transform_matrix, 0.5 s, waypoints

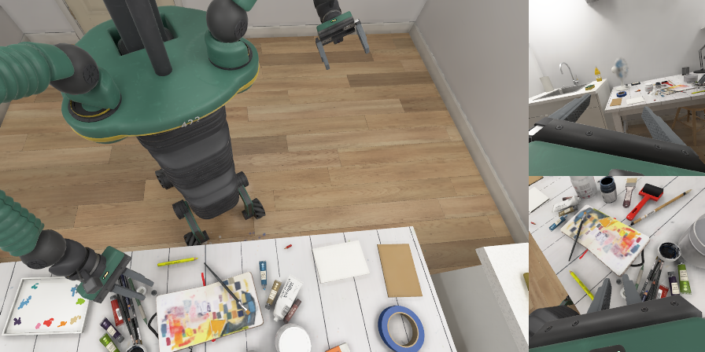R 511 -298 817, 43 30 -85, 57 -82 0, 26. L 223 514 1020, 94 -33 -7, -33 -84 -42, 110. Base. Camera 697 -71 1590, -37 25 -89, 50 87 3
right matrix: 0.696 0.574 0.430 0.511 0.487 -0.819 0.304 -0.298 0.527 -0.002 -0.850 0.817; gripper: 0.026
left matrix: -0.082 -0.332 0.940 0.223 -0.423 -0.842 -0.335 0.514 0.903 -0.424 -0.072 1.020; gripper: 0.110
base: 0.000 0.000 0.000

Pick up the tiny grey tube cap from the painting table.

right matrix: 0.695 0.573 0.434 0.514 0.488 -0.819 0.301 -0.296 0.528 0.003 -0.849 0.811
left matrix: -0.083 -0.332 0.940 0.223 -0.423 -0.842 -0.334 0.514 0.903 -0.425 -0.070 1.020
